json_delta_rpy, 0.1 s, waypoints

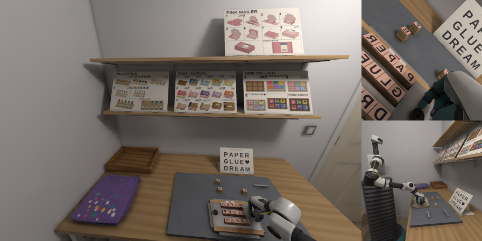R 372 -507 62, 0 -2 -100, 99 -16 0, 18, tips 15 24 125, 15 70 126, 6 43 73, -10 41 64, -22 39 58. Base. Camera 79 -32 757, 90 -24 -37, -26 -96 0

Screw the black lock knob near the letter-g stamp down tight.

{"arm": {"position": {"x": 0.5, "y": -2.0, "z": 0.1}, "rotation": {"roll": 0.5, "pitch": -0.2, "yaw": 12.5}, "grip": 0.18, "thumb": {"thumb_x": 0.3, "thumb_y": 0.7, "thumb_z": -0.9}, "index": {"index_x": -0.2, "index_y": -1.7, "index_z": 0.1}, "middle": {"middle_x": -0.2, "middle_y": 0.2, "middle_z": 0.5}, "ring": {"ring_x": 0.0, "ring_y": 0.1, "ring_z": 1.4}, "little": {"little_x": 1.0, "little_y": 0.0, "little_z": 1.0}}, "base": {"forward": -0.1, "left": 0.0, "turn_left": 0.0}}
